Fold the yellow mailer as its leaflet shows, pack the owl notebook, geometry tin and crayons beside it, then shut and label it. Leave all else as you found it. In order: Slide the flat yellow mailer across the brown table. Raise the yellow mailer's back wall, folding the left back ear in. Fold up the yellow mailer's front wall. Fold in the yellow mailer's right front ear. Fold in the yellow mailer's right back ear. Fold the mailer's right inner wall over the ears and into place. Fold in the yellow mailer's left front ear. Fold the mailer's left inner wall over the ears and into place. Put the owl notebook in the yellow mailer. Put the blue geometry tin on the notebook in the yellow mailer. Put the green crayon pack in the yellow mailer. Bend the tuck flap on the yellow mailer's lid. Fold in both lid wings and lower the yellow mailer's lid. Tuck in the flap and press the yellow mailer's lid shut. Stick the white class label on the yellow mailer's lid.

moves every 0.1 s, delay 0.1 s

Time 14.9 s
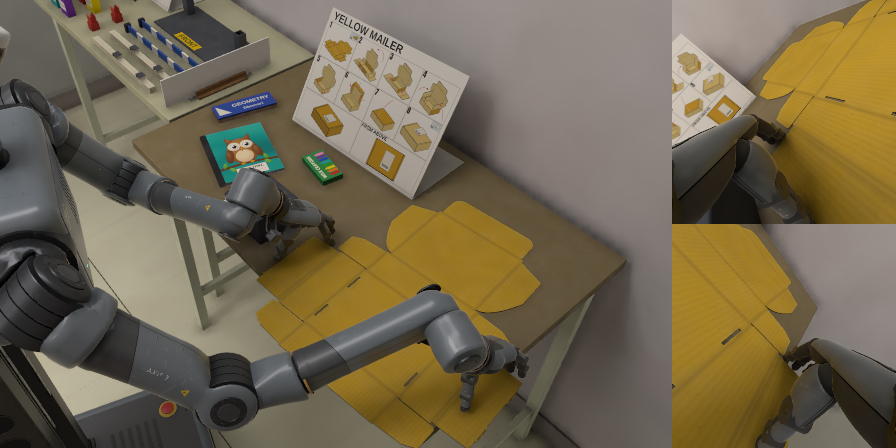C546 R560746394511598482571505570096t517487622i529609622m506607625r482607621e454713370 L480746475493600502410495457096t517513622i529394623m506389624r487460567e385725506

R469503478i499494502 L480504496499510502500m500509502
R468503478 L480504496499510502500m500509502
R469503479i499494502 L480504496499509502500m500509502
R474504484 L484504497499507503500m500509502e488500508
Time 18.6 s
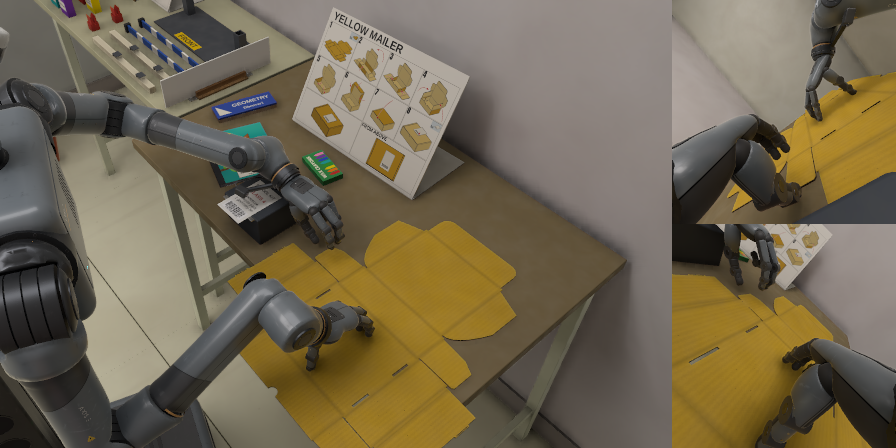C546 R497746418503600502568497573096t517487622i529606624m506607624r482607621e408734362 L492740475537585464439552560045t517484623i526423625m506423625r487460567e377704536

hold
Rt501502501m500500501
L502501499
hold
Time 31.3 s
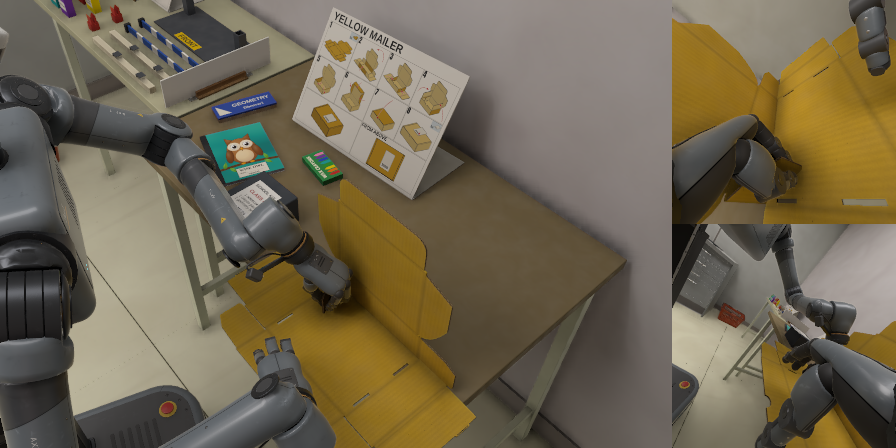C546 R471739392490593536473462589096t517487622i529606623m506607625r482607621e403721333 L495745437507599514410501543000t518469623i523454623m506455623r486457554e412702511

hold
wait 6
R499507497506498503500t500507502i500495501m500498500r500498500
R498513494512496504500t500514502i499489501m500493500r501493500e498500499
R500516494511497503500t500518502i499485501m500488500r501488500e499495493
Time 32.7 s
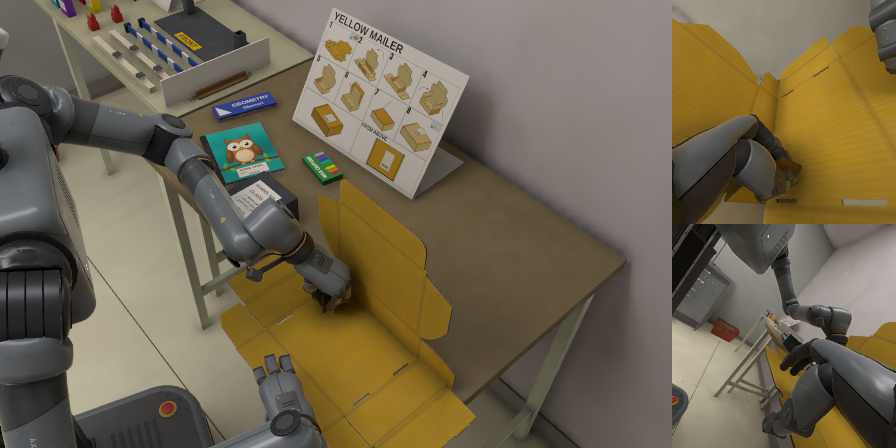C546 R470746389483585549473448581063t517508624i527585625m506591625r484590621e403721333 L495745437507599514410501543000t518469623i523454623m506455623r486457554e412702511

R504510503501500501500t500506500i499494500m500488500r501488500
R506506507i500495500m500489500r501490500
R507502510500500500500t500502500i500496500m500495500r500495500
R507500512t500503500m500496500r500497500
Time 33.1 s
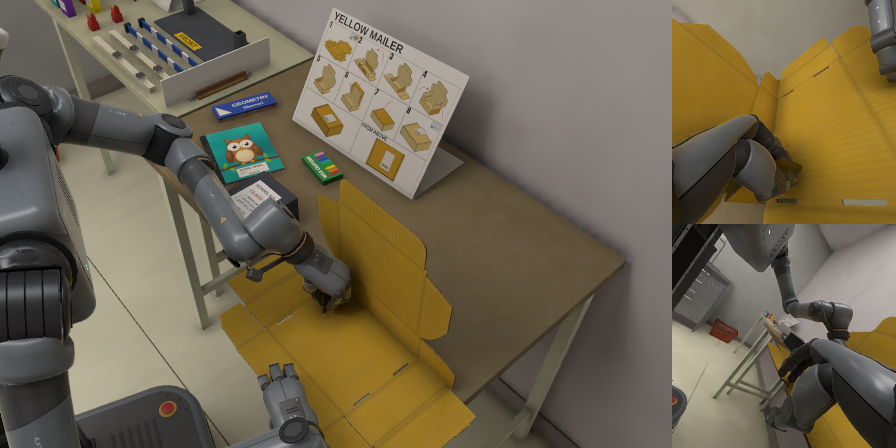C546 R472750391483585550473447580044t517516624i526576625m506576625r485576621e405722334 L495745437507599514410501543000t518469623i523454623m506455623r486457554e412702511

R508499512t499503500m500501500
R507497510499502500500t500501500i500498500m500499500
R505493508498504499500t499506499i500496499m500498499
R504484506496508499500t499509498i500496499m500497499
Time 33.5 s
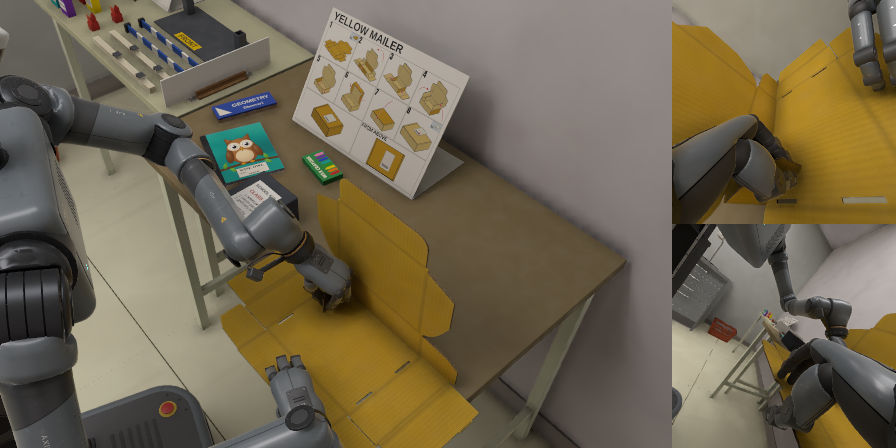C546 R474749395484585550474448581042t518515624i526573625m506575625r485574621e406723335 L496745438507599514410501543000t518469623i523454623m506456623r486457554e412702512

R505477507494512498500t499508499m500498500r501494500
R509475509492515498500t499507499
R513476512491516499500t499507499i500498500m500498500r501494500
R516479515492516499500t498502500i500504501m500501500r500504500
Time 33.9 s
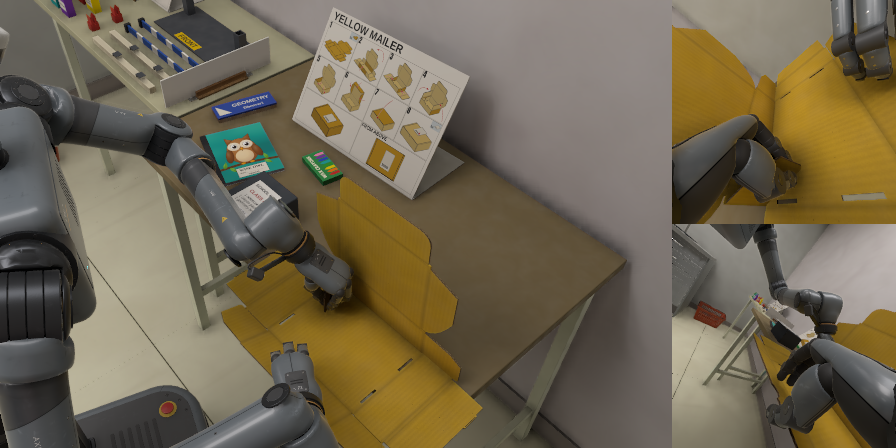C546 R477740398495590542490457590036t519518623i526569624m506573624r485569621e403721333 L496745438507599513410501543000t518469623i523454623m506456623r486457554e412702512

R519483517492516499500
R522488519491516500500t498502501
R524494520492515500500t498504500
R524500520492512500500t498506500
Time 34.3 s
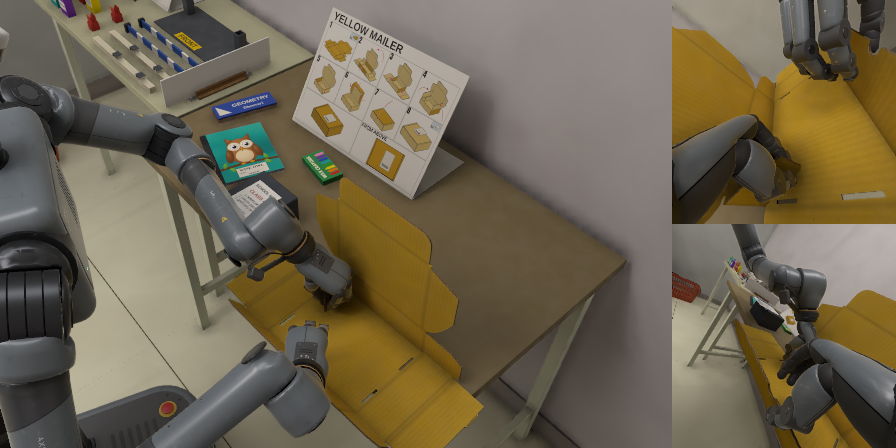C546 R484734403502595532510468594041t518515624i526573625m506574624r485574621e406721333 L496745438507599514410501543000t518469623i523453623m506456623r486457554e412702512

R523506519492508501500t498509500
R521512518492504501500t498510499
R518514515493501501500t498510499 Lt501490497i499507497m500503498
R504505501499500500500t499510499
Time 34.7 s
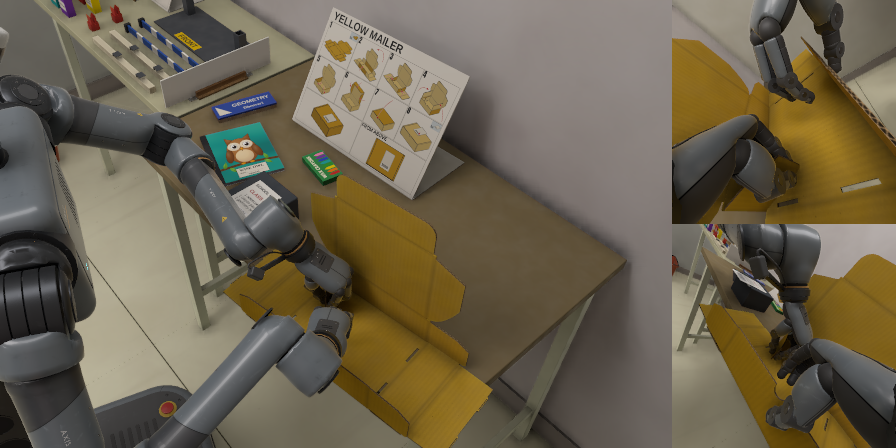C546 R494737411504598518522482596040t517517624i526573625m506574624r485574621e419721336 L496746439507599514409501542000t517469623i524453624m506456623r486457554e412702512

R491494487505499499500t499508499
R485490481508497498500
R486491480508496498500 L498509498
R492495486505497499500
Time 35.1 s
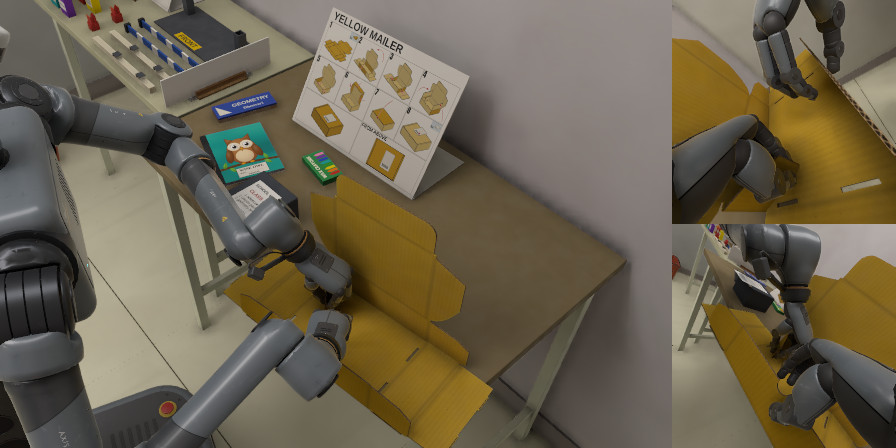C546 R491735407505597523520477595034t516523624i526573625m506574624r485574621e413720334 L496746439507599514409501542000t517469623i523453624m506456622r486457554e412702512

Rt500501500 Lm500502499
hold
Rt500499500 L501501500500500500500
Rt500499500
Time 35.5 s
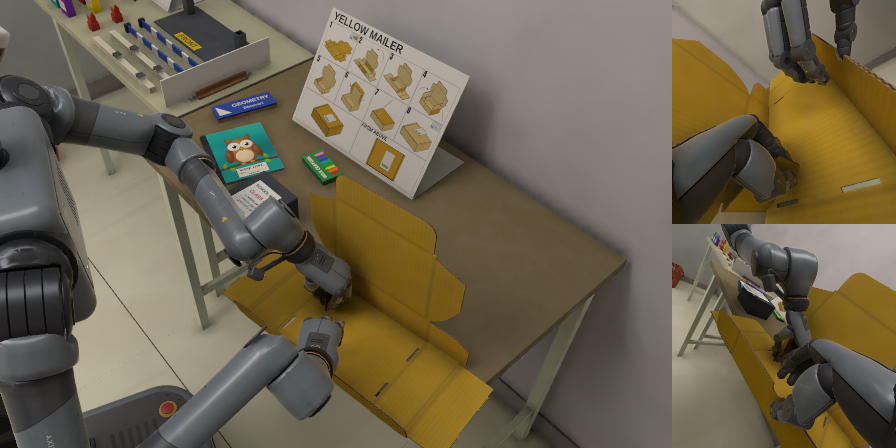C546 R489734404505596527517473595033t516524623i526573625m506574624r485574621e409720332 L496746438507599514409501542000t517469623i523453624m506456623r486457555e412702512

Rt501498500
Rt501498500
hold
Rt500499500
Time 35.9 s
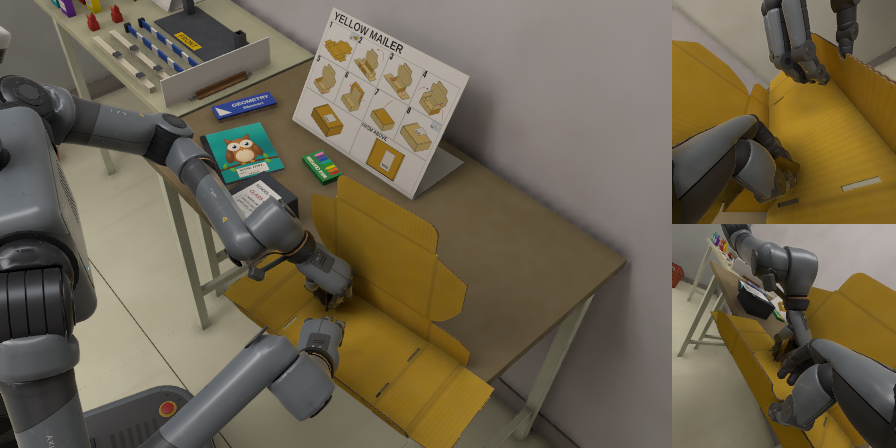C546 R489734404505596527517473595036t517521624i526573625m506574624r485574621e409720332 L496745438507599514410501543000t517469623i523453624m506456623r486457556e412702512

hold
hold
hold
R497501493502497500500 L499504500
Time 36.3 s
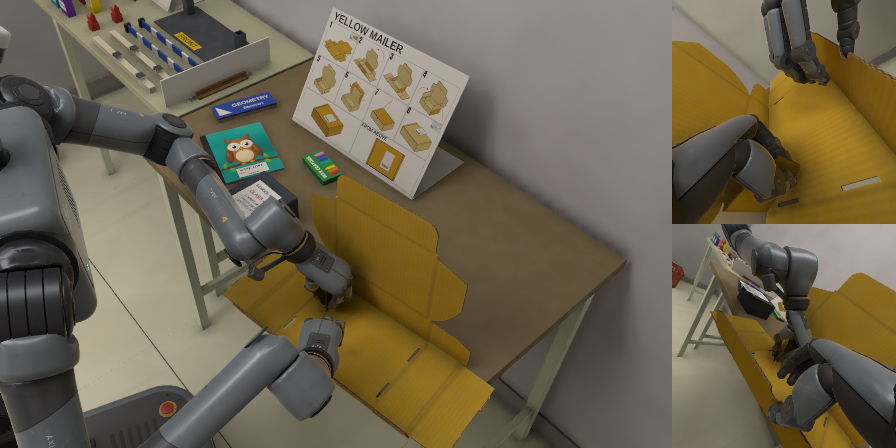C546 R489734404505596527517473595037t517519624i526573625m506574624r485574621e409720332 L496745438507599514410501543000t517469623i523453624m506456623r486457556e412702512

R494502487503495500500 L499506500499500501500
R494502486503495500500 L498508499
R496502486503495500500 L498509499
R501502481505495499500 L498509500499500502500
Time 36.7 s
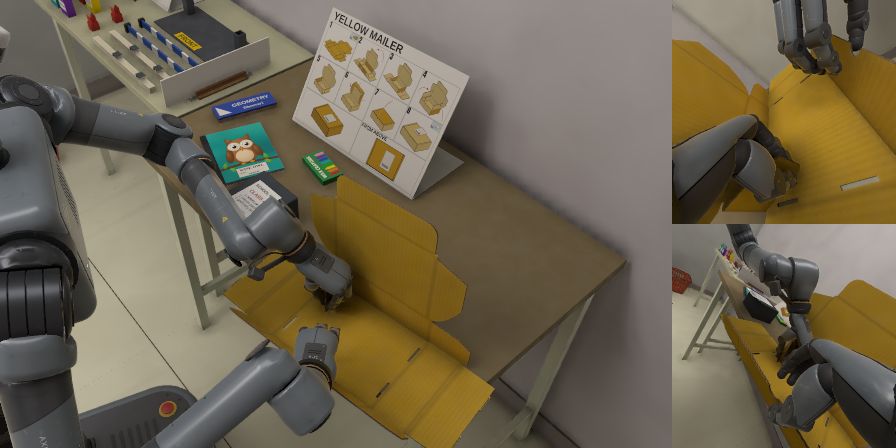C546 R487734400504595531512469594037t517520624i526573625m506574624r485574621e407720331 L496746438507599514410501543000t517469623i523453624m506456623r486457555e412702512

R506502473507495499500 L498509500
R517500466510498500500
R528498462512501500500
R533498460513502499500
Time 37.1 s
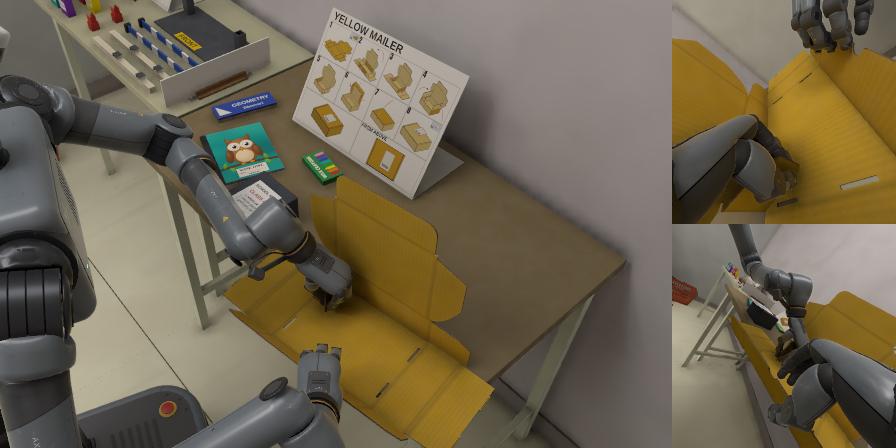C546 R490734388503591541506459591037t517520624i526573625m506574624r485574621e407719331 L496746438506599513410500543000t517469623i523453624m506456623r486457555e412702511

R534498460513502499500 Lt502489498i499507497m500501500
R530499465511502499500
R523499474509502499500
R512500486
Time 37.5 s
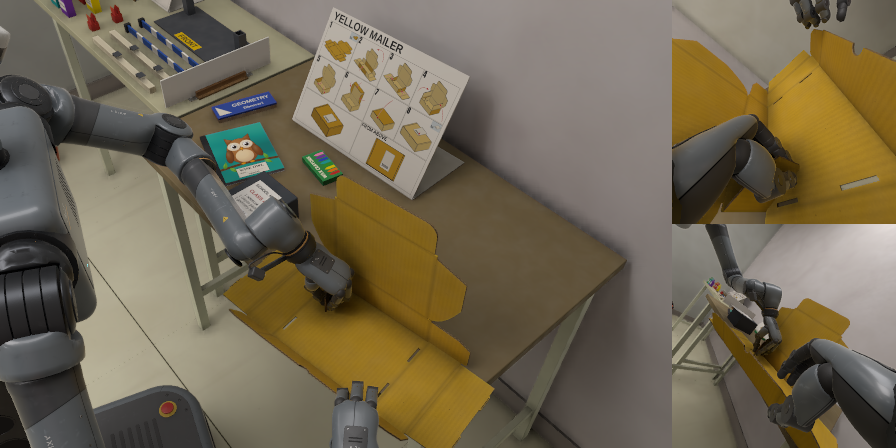C546 R505733371506580560508440580037t517520624i526573625m506574624r485574621e419718333 L496746438506599513410500543000t517469623i523453624m506456623r486457555e412702511

R504500496
hold
hold
R512510504500496501500 L498513500
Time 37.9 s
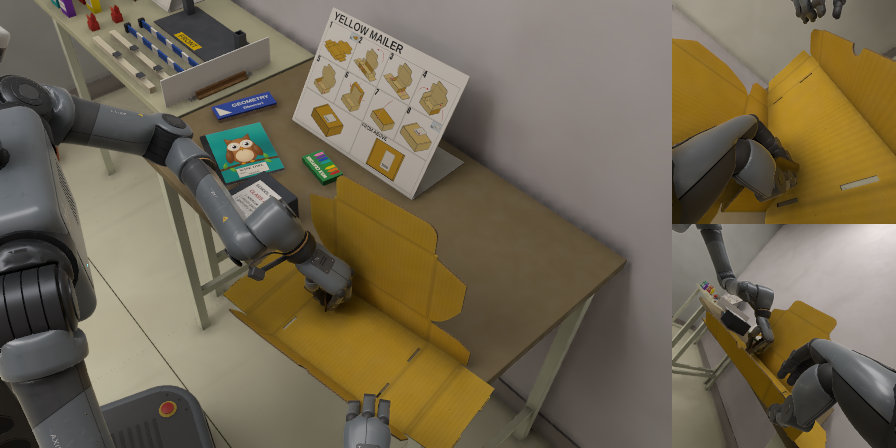C546 R507732369507579561508438578037t517520624i526573625m506574624r485574621e420718333 L496746438506599513410500543000t518469623i523453624m506456623r486457555e412702511

R524520508500492501500 L498516500
R531524511500490500500 L498517500t500489497i500506498m500503498
R530524511499490500500
R523515509499492500500
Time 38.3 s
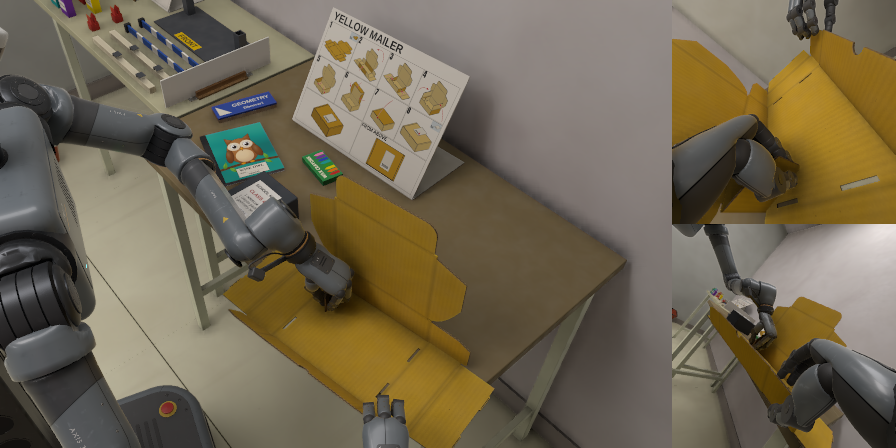C546 R516740372499578562498438578037t517520624i526573625m506574624r485574621e438713339 L496746438506599513410500543000t517470623i523454624m506457623r486457554e412702511

R515505508499494500500
R513494512500493500500
R514487518500491500500
R512485522499489500500
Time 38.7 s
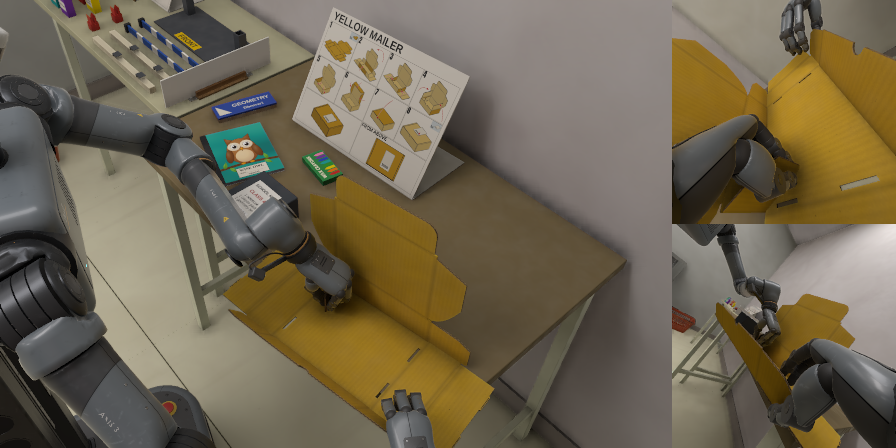C546 R523740377492578562489438578037t517520624i526573625m506574624r485574621e450707344 L496746438506599513410500543000t517470623i523454624m506457623r486457554e412702511

R507485525499488500500e522483510
R502486527500488500500e517485506
R497488527500488500500e512488505
R491490526500487500500e508491502
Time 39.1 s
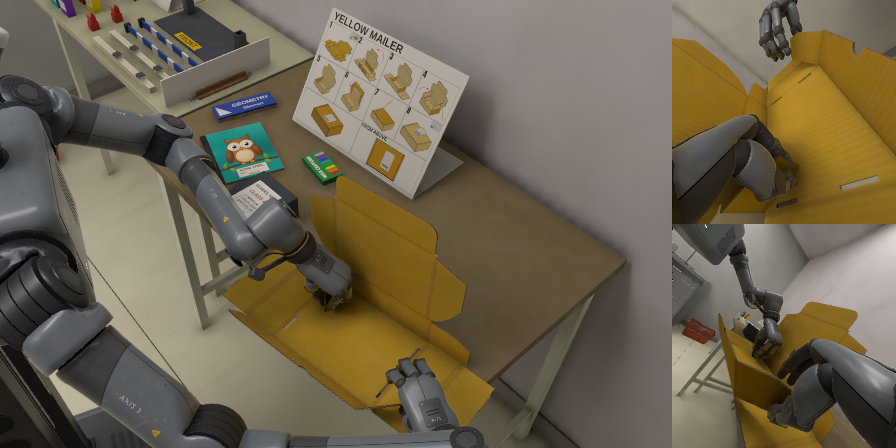C546 R524735386482579559477439575038t517519624i526573625m506574624r485574621e456702347 L496746438506599513410500543000t517470623i523454624m506457623r486457554e412702511

R486493525500487500500e503496500
R482498523498489497500e495501491
R478502520496491493500e488505484
R474506516495492491500t500502500
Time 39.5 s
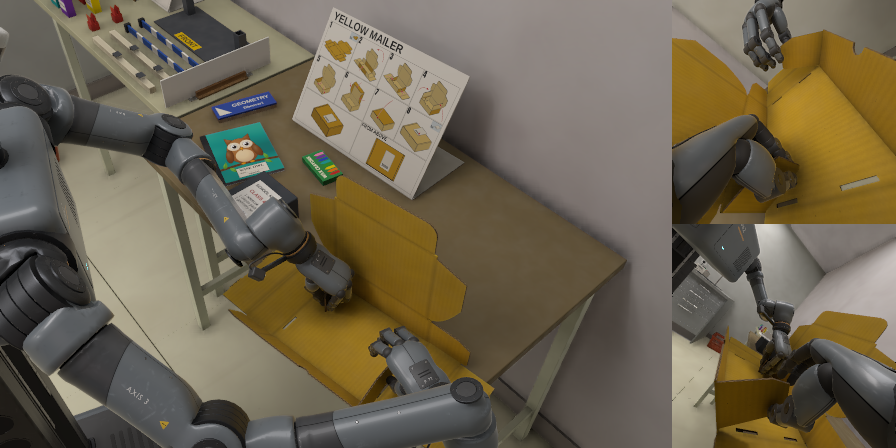C546 R516731398474582552459442571038t517519624i526573625m506574624r485574621e456700344 L496746438506599513410500543000t517470623i523454624m506457622r486457554e412702511

R472508512494492489500
R472511507495492488500
R474512502496492488500
R483509500497494492500
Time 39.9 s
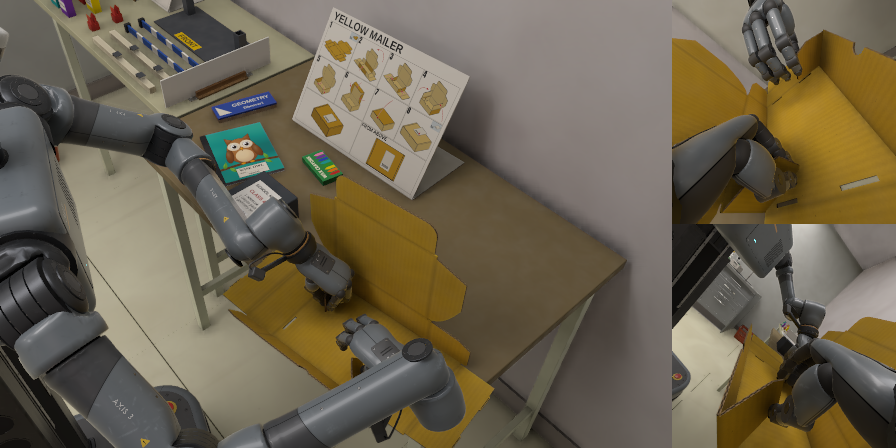C546 R503735402483589542441457569037t517520624i526573625m506574624r485574621e446704337 L496746438506599513410500543000t517470623i523454624m506457622r486457554e412702511

R495502499
R513491500502503505500
R527480500504507510500
R529472497504507512500
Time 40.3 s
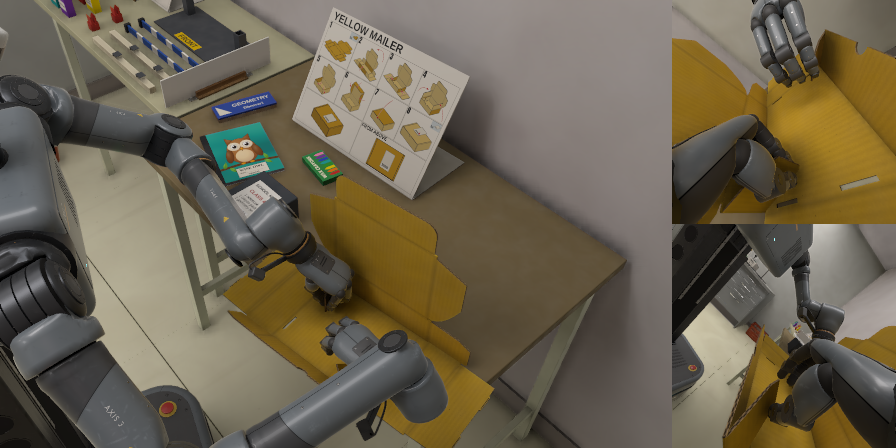C546 R504733402484589542441457568036t517520624i526573625m506574624r485574621e449703338 L496746438506599513410500543000t517470623i523454624m506457622r486457554e412702511

R526467494504506511500t500499500
R524467492504506508500
R522471492504505507500
R520482494501505505500
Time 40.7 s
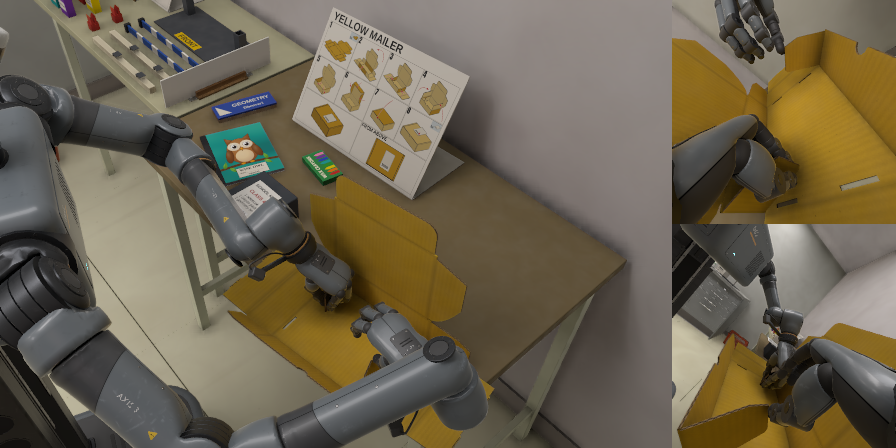C546 R514719399475584549455445570037t516520624i526573625m506574624r485574621e457697343 L496746438506599513410500543000t517470623i523454624m506457622r486457554e412702511

R521493497497507502500
R527504498493510499500
R534510498490513498500
R538513498488514498500
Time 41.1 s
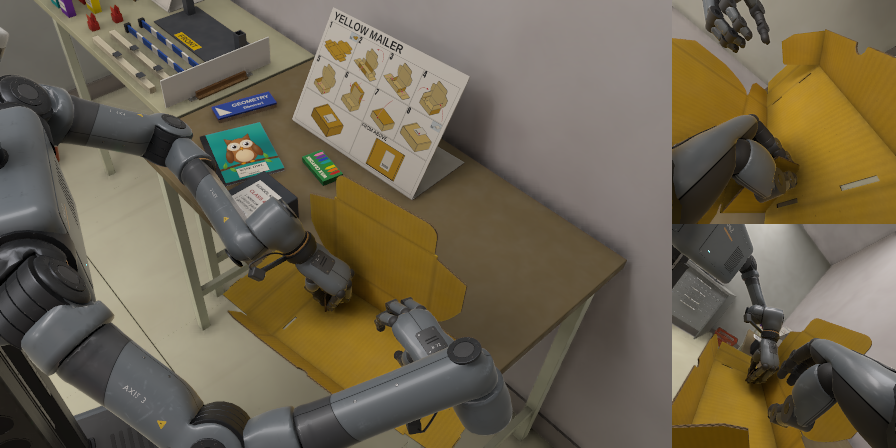C546 R523716398478585548463447577037t516520624i526573625m506574624r485574621e460694345 L496746438506599513410500543000t517470623i523454624m506457622r486457554e412702511

R539513498488515497500
R539514498487515496500
R539514498487515497500
R538514500488516497500
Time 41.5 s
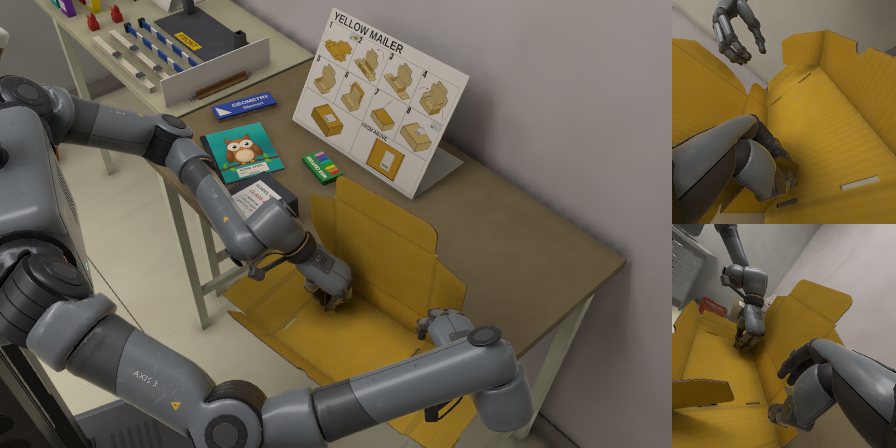C546 R541722396492594533483466592037t516520624i526573625m506574624r485574621e467686352 L496746438506599513410500543000t517470623i523454624m506457622r486457554e412702511

R534513503489516497500
R527511509491517498500
R520510514492518499500
R514509517494518500500
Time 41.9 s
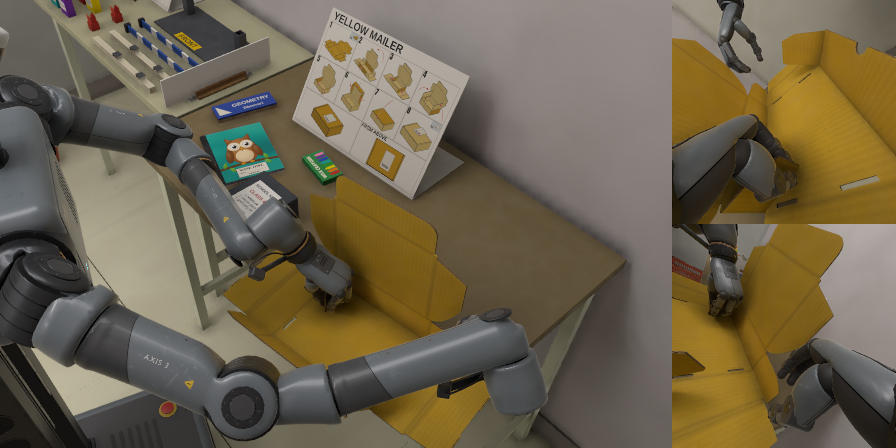C546 R554727398500598519506481598037t516520624i526573625m506574624r485574621e469686356 L496746438506599513410500543000t517470623i523454624m506457622r486457554e412702511

R510507518496516500500
R506505512498510500500
hold
hold
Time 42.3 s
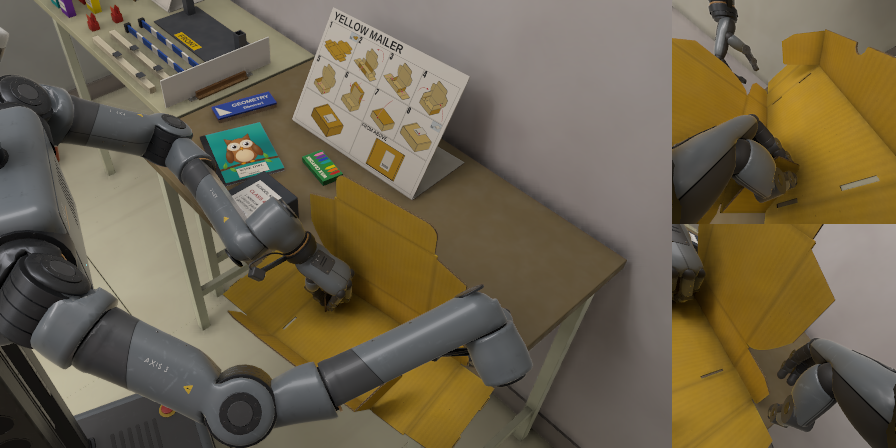C546 R557729404503599514525486596037t516520624i526573625m506574624r485574621e468689355 L496746438506599513410500543000t517470623i523454624m506457622r486457554e412702511

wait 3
R502502500
hold
hold
R500506496496507499500t500497500i500503500m500503500r500503500
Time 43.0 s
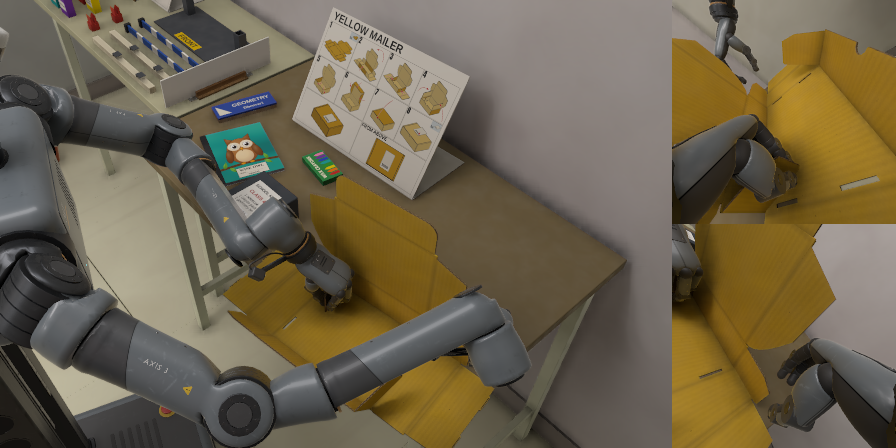C546 R557729404503599514525486596037t516520624i526573625m506574624r485574621e467689355 L496746438506599513410500543000t517470623i523454624m506457622r486457554e412702511

R498510492492514498500t500492500i501509500m500508500r499508500
R496512490491516498500t500487500i501514500m500513500r499513500
R496511491492516498500t500483500i502516500m500516500r499515500
R496511491492516497500t500482500i502516500m500518500r498516500
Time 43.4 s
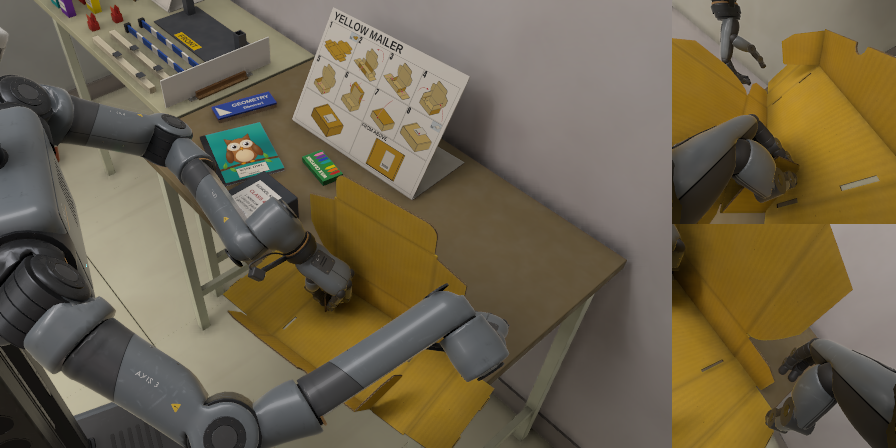C546 R556733400508600500546496589063t516507624i527587625m506587624r484587621e461694346 L496746438506599513410500543000t517470623i523454624m506457622r486457554e412702511

R496511491491516497500t501483499i502517499m500518500r498518500
R497512491492516498500t501486498i501514498m500515500r499512500
R497512491492515498500r499508499
R498515493494511499500t500496499r500504499
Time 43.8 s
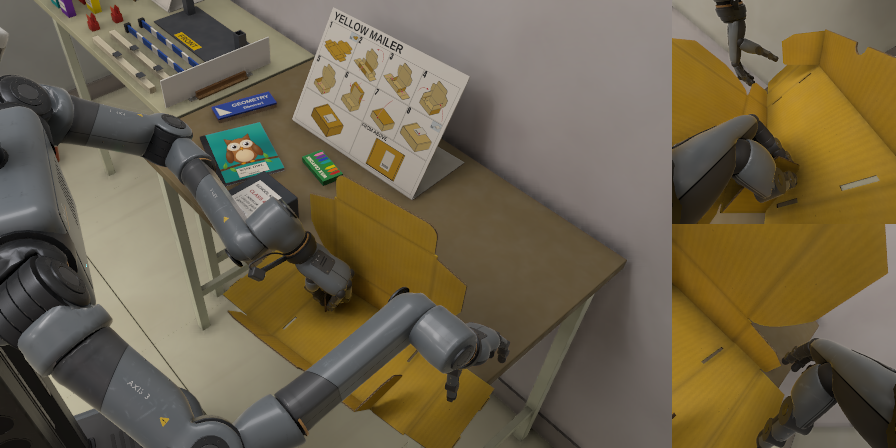C546 R553737395510598485566505575096t517488622i529605623m506606625r482604621e456697341 L496746438506599513410500543000t517470623i523454624m506457622r486457554e412702511

R499518496496507499500i500501500 L498516501
R501517499r500502500 L498512501
R502516500499501500500 L498508501
R501515500
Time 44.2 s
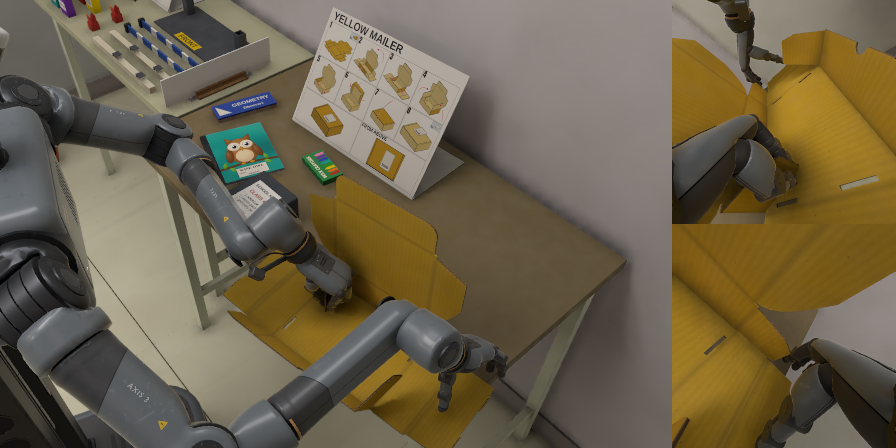C546 R553744394510598480571507570096t517487622i529606623m506607625r482607621e455699342 L496746438506599513410499543000t517470623i523453624m506457623r486457554e412702511

R499512499
R494508494
R489505489 L499508500
R487503486
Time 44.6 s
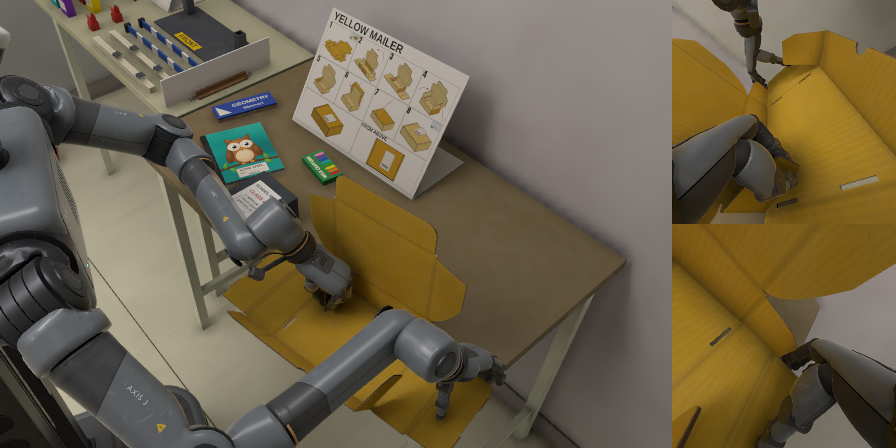C546 R551747391510598481571506570096t517487622i529608623m506607625r482607621e452700339 L496746438506599513410500543000t517470623i523454624m506457623r486457555e412702511

R487503485e489496483
R487503485i500497501
R487503486i500496502
R488502488 L500512502i500503499m500501499
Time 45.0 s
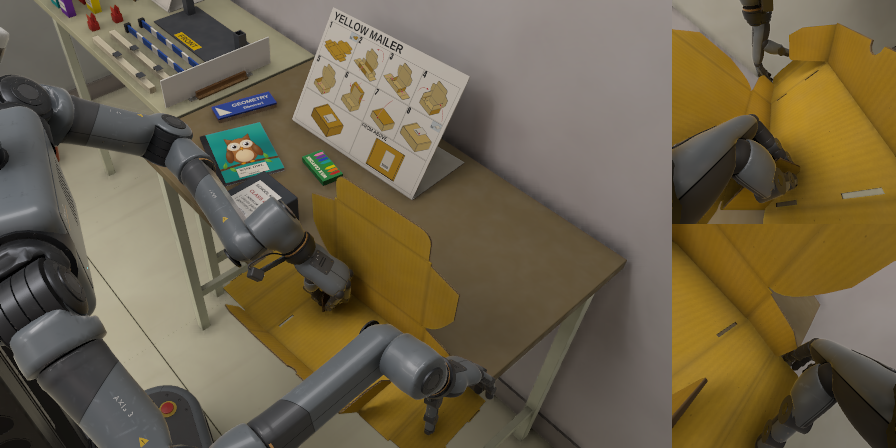C546 R545747384511598481572506570096t517487622i529609622m506607625r482607621e447699332 L495746438506599513410499543000t517471623i523455623m506457622r486457555e412702511

R491500491i499495502 L501517502
R498493498i500496502 Li500503498m500501499
R504487504 L501517503499499500500
R506490505
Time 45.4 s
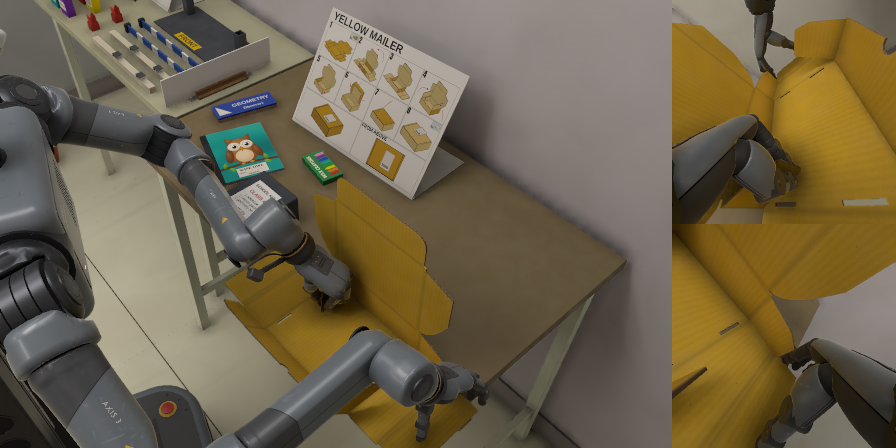C546 R543744382510598481571506570096t517487622i529604624m506607625r482607621e445698330 L495746437506599514410499543000t517472623i523457622m506457622r486457555e412702511

Ri500501500
Ri500503499
hold
hold
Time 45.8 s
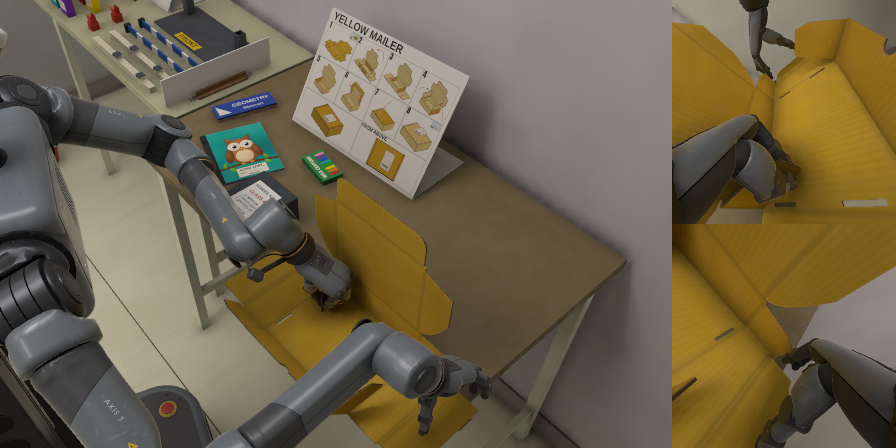C546 R544742383510598480571507570096t517487622i529605624m506607625r482607621e446697330 L495746437506599513410499543000t516472623i523457622m506457622r486457555e412702511

hold
hold
R503503500
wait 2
R503502501
hold
R504502502502497501500t500505502i499494501m500494500r501494500
R505502504505493502500t500510502i499489501m500489500r501489500
R506501505507490502500t500511501i499489500m500488500r501488500
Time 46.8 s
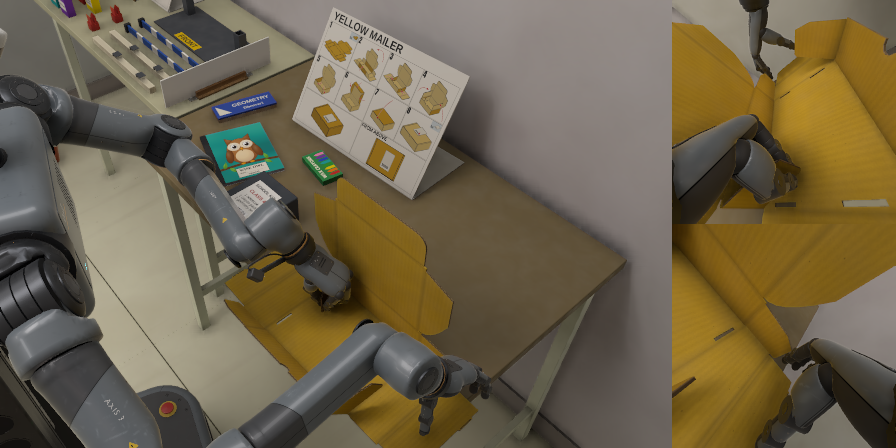C546 R544742384510598483569505573096t517490623i528600625m506604625r482603621e447697331 L495746437506599513410499543000t516472623i523457622m506457622r486457555e412702511

R507501506507489502500t500511500i499493499m500488500r501488500
R507501507507489502500t500511500i499493499m500489500r501489500
R507502506508489502500t500503500i500500499m500498500r501494500
R507502506508489502500t500508501i500495500m500497500r500497500
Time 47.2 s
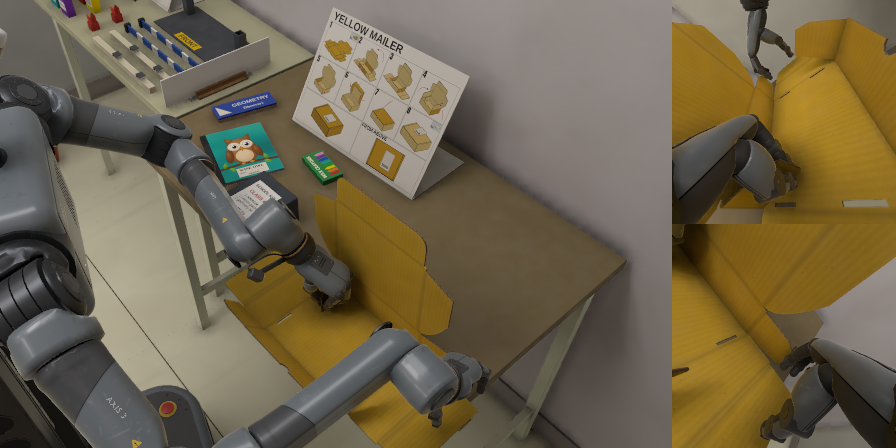C546 R546741387510599496555498583068t517504624i527588625m506589625r484588621e450696333 L495746437506599513410499543000t516472623i523457622m506458622r486457555e412702511

R507502506507489503500t500513500i499493500m500496500r500499500
R507501506507490503500t500514499i499492500m500494499
R507502506507491502500t500511499i500494500m500495500
R501503502506496500500t500493500i501505500m500501500
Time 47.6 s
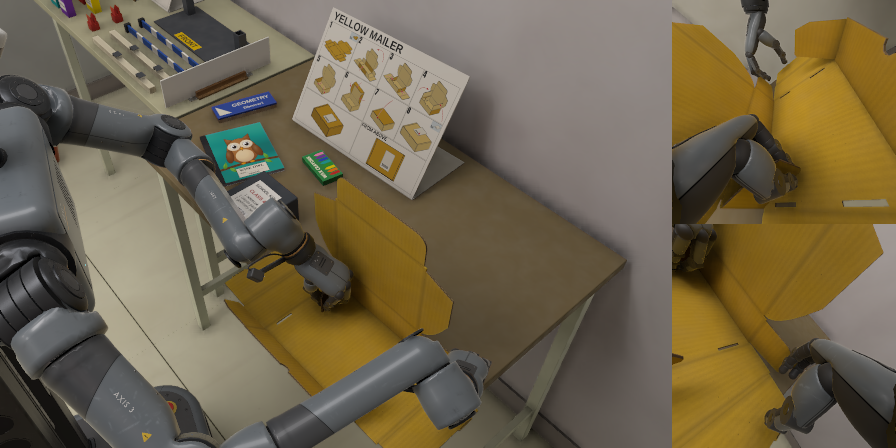C546 R548741389506600507543491590052t517515624i527581625m506586624r484587621e453696336 L495746437506599513410499543000t516472623i523457622m506458622r486457555e412702511

R490505495506505499500i501508500
R484506492505512498500i501509500
R484506496504515498500i501506499
R486506502503516499500
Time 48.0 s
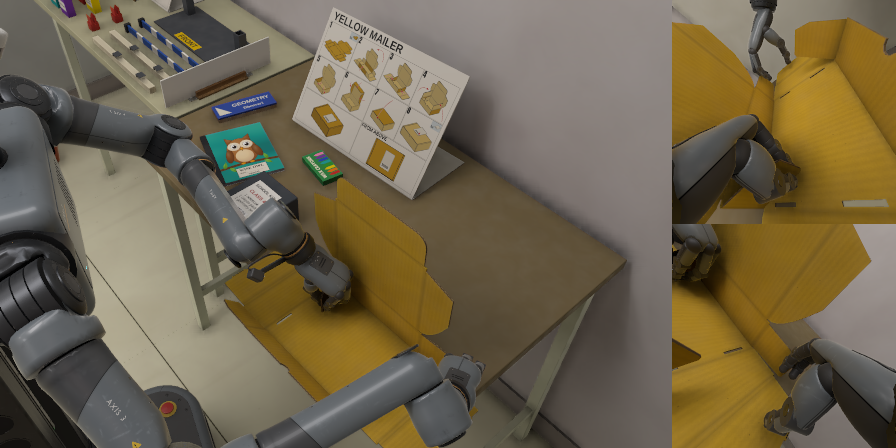C546 R543742388510598516550481585061t517509624i527587625m506586624r484587621e443700330 L495746437506599514410499543000t516472623i523457622m506458622r486457555e412702511

R488507504502516499500
R490509505502509499500i500502500 L501515503
R494513507501499500500e494502497 L501512504
R496514507500491501500 L501508503
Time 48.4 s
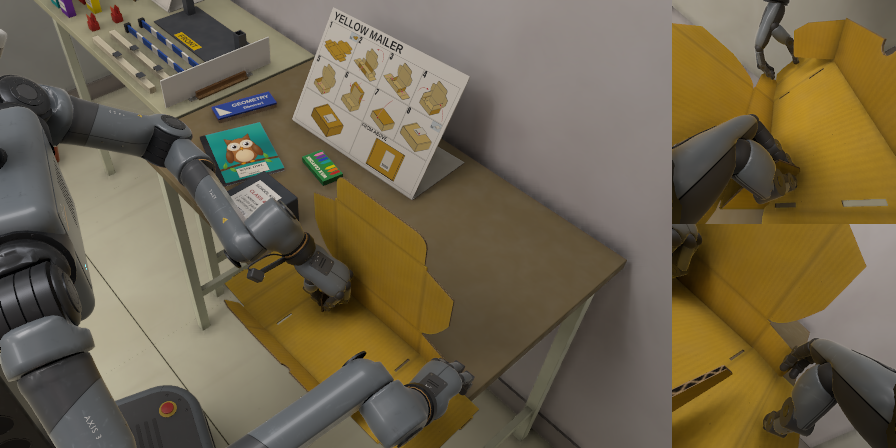C546 R538744388516597518564476573063t517508624i527589624m506587624r484587621e436702325 L495746437506599514410499543000t516472623i523457622m506458622r486457555e412702511

R496512507499485501500t500499500i500500501m500499501 L501504502
R494512507499482501500t499496500i500499501 L502503501
R494512506499481501500t498493500i500499500 L502503501
R494511505499481501500t498491500m500501500
